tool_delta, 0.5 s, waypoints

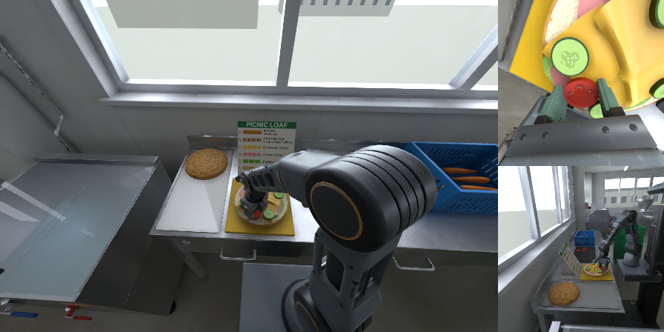R 20 586 331, 0 100 1, 68 -1 73, 52. Base. Camera 648, 0 72 70, 100 0 0

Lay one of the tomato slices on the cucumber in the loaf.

R500500500500500500511 B500500500
